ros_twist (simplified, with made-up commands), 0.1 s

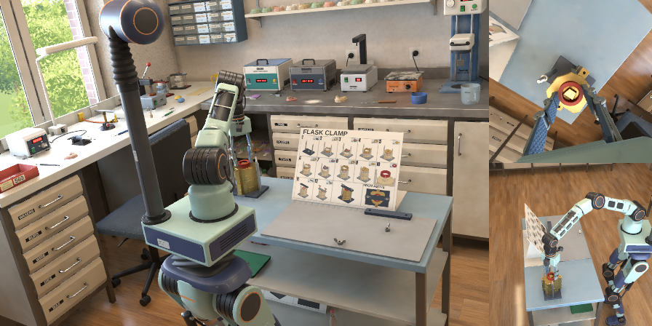R 577 347 153, 0 0 -100, -85 52 0, 55. Base. Camera -885 -972 893, 69 62 -36, 62 -77 -13

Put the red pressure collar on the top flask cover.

twist: {linear: {x: 0.000, y: 0.000, z: 0.000}, angular: {x: 0.00, y: 0.00, z: 0.00}}
gripper: {position: 0.068}
cmd_vel: {linear: {x: 0.000, y: 0.000}, angular: {z: 0.00}}
